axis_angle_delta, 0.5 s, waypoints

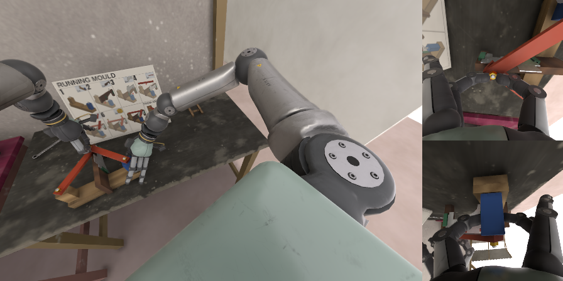R 539 33 68, 10 69 -71, -99 13 0, 31, tips 0 -25 129, 23 87 141, 0 23 130, -23 77 145. L 687 126 114, 1 0 -100, -99 14 -1, 8, tips 0 14 128, 23 -97 134, 0 -12 129, -23 -97 134. Base. Camera 115 -48 585, 48 -39 -79, -63 -78 0

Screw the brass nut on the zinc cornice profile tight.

right position: 0.0 0.0 0.0; rotation: -0.06 -0.16 -0.98 0.1; gripper: 1.6; thumb: 0.0 0.7 -0.3; index: 0.0 0.3 -0.1; middle: 0.0 -1.2 -0.5; ring: 0.0 0.1 0.0
left position: -0.1 -0.1 0.0; rotation: 0.01 0.00 -1.00 59.5; gripper: 0.0; thumb: 0.0 -0.5 -0.2; index: 0.0 -0.1 -0.1; middle: 0.0 0.8 -0.3; ring: 0.0 -0.1 -0.1
base: 0.0 0.0 0.0
